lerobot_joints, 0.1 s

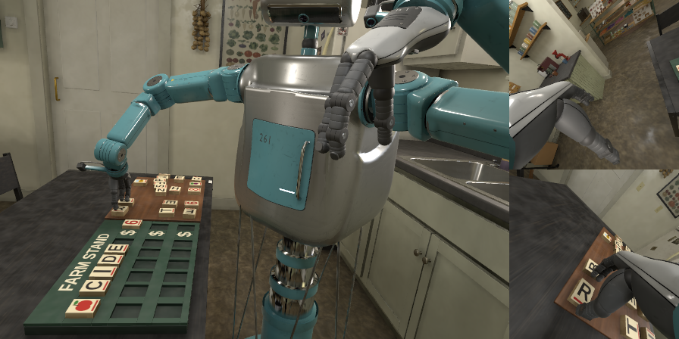R joints 74 72 -106 98 65 -89 165, 315 -518 801, 0 0 -100, -65 -76 -1, 60, tips 15 9 125, 21 84 125, 4 84 125. L joints 67 73 -17 131 83 -106 46, 387 339 1183, 0 0 -100, -100 0 0, 96, tips 15 12 123, 21 -106 124, 4 -106 125. Torso joints 320. Base. Camera 709 509 1234, -68 -69 -27, -73 68 9
{"right_j1.pos": 74.1, "right_j2.pos": 72.4, "right_j3.pos": -106.5, "right_j4.pos": 97.8, "right_j5.pos": 64.9, "right_j6.pos": -89.1, "right_j7.pos": 165.2, "right_grip.pos": 63, "right_thumb_x.pos": 15.2, "right_thumb_y.pos": 9.0, "right_thumb_z.pos": 124.7, "right_index_x.pos": 21.1, "right_index_y.pos": 84.0, "right_index_z.pos": 125.2, "right_middle_x.pos": 4.3, "right_middle_y.pos": 84.4, "right_middle_z.pos": 125.3, "left_j1.pos": 67.2, "left_j2.pos": 72.9, "left_j3.pos": -17.1, "left_j4.pos": 130.6, "left_j5.pos": 82.7, "left_j6.pos": -105.6, "left_j7.pos": 45.6, "left_grip.pos": 100, "left_thumb_x.pos": 15.2, "left_thumb_y.pos": 12.0, "left_thumb_z.pos": 123.1, "left_index_x.pos": 21.2, "left_index_y.pos": -105.7, "left_index_z.pos": 124.2, "left_middle_x.pos": 4.1, "left_middle_y.pos": -106.2, "left_middle_z.pos": 125.3, "t1.pos": 319.9, "forward.pos": 0.0, "left.pos": 0.0, "turn_left.pos": 0.0}

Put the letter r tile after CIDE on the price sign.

{"right_j1.pos": 73.5, "right_j2.pos": 71.9, "right_j3.pos": -106.6, "right_j4.pos": 97.3, "right_j5.pos": 64.6, "right_j6.pos": -88.4, "right_j7.pos": 165.4, "right_grip.pos": 63, "right_thumb_x.pos": 15.3, "right_thumb_y.pos": 8.2, "right_thumb_z.pos": 124.7, "right_index_x.pos": 21.1, "right_index_y.pos": 83.8, "right_index_z.pos": 125.2, "right_middle_x.pos": 4.3, "right_middle_y.pos": 84.6, "right_middle_z.pos": 125.3, "left_j1.pos": 67.2, "left_j2.pos": 72.9, "left_j3.pos": -17.2, "left_j4.pos": 130.6, "left_j5.pos": 82.6, "left_j6.pos": -105.7, "left_j7.pos": 45.6, "left_grip.pos": 100, "left_thumb_x.pos": 15.2, "left_thumb_y.pos": 12.0, "left_thumb_z.pos": 123.1, "left_index_x.pos": 21.2, "left_index_y.pos": -105.7, "left_index_z.pos": 124.2, "left_middle_x.pos": 4.1, "left_middle_y.pos": -106.2, "left_middle_z.pos": 125.3, "t1.pos": 319.9, "forward.pos": -0.1, "left.pos": -0.1, "turn_left.pos": 0.0}
